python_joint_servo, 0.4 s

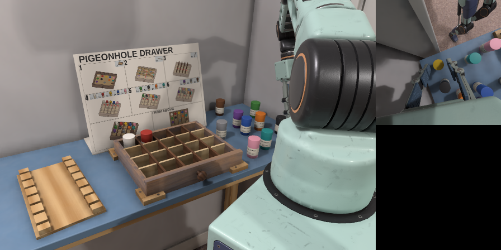R joints 57 66 -11 55 -4 79 -35, 245 -532 97, -35 18 -92, 44 90 1, 52. Torso joints 405. Camera -44 377 489, 57 -69 -44, -76 -65 2
arm.servo_j([0.993, 1.147, -0.187, 0.951, -0.065, 1.385, -0.619])
arm.gripper.move(0.052)
torso.move(0.405)

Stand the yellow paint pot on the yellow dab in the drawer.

arm.servo_j([0.988, 1.231, -0.196, 0.868, -0.075, 1.427, -0.605])
arm.gripper.move(0.041)
